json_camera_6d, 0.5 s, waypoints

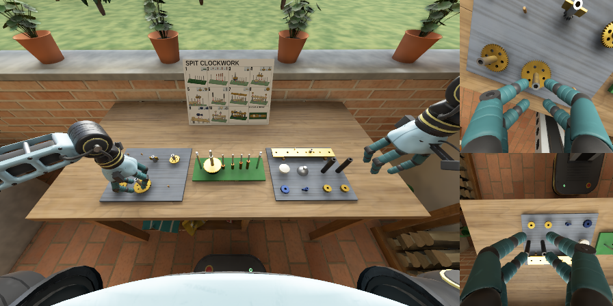R 407 30 414, 0 62 79, -100 0 0, 29, tips 19 -22 131, 19 22 131, -19 22 131, -19 -22 131. L -321 105 527, 0 62 79, 92 -30 24, 22, tips 19 19 131, 19 -19 131, -19 -19 131, -19 19 131. Base. Head 0 52. Camera 552, 0 -61 -79
{"right": {"position": [0.407, 0.030, 0.414], "rotation": [0.000, 0.787, -0.617, -1.000, 0.000, 0.000], "gripper": 0.029, "thumb": [0.019, -0.022, 0.131], "index": [0.019, 0.022, 0.131], "middle": [-0.019, 0.022, 0.131], "ring": [-0.019, -0.022, 0.131]}, "left": {"position": [-0.321, 0.105, 0.527], "rotation": [-0.385, -0.726, 0.570, 0.923, -0.302, 0.239], "gripper": 0.022, "thumb": [0.019, 0.019, 0.131], "index": [0.019, -0.019, 0.131], "middle": [-0.019, -0.019, 0.131], "ring": [-0.019, 0.019, 0.131]}, "base": [0.000, 0.000, 0.000], "head": [0.001, 0.907]}

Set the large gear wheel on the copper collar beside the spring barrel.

{"right": {"position": [0.407, 0.030, 0.414], "rotation": [0.000, 0.788, -0.616, -1.000, 0.000, 0.001], "gripper": 0.029, "thumb": [0.019, -0.023, 0.131], "index": [0.019, 0.023, 0.131], "middle": [-0.019, 0.023, 0.131], "ring": [-0.019, -0.023, 0.131]}, "left": {"position": [-0.321, 0.106, 0.529], "rotation": [-0.386, -0.726, 0.569, 0.923, -0.303, 0.239], "gripper": 0.010, "thumb": [0.019, 0.013, 0.131], "index": [0.019, -0.013, 0.131], "middle": [-0.019, -0.014, 0.131], "ring": [-0.019, 0.014, 0.131]}, "base": [0.000, 0.000, 0.000], "head": [0.000, 0.907]}
